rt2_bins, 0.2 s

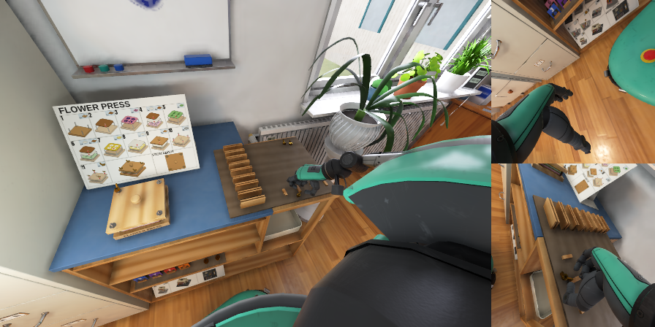R 303 -445 827, 0 -1 -100, 88 47 -1, 14, tips 18 26 106, 17 68 107, 6 43 74, -10 40 66, -21 39 60. L 50 374 457, -34 19 -92, -94 -2 34, 96, tips 15 12 123, 21 -106 124, 4 -106 125, -13 -107 122, -28 -104 102. Base. Head -33 43. Camera 96 -45 1368, 58 -40 -72, -54 -84 3

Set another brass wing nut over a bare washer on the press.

0 128 128 128 128 128 126 217 128 128 128 128 128 128 128 128 128 128 128 128 128 128 128 128 128 128 128 128 128 0 128 128 128 128 128 128 128 128 128 128 128 128 128 128 128 128 128 128 128 128
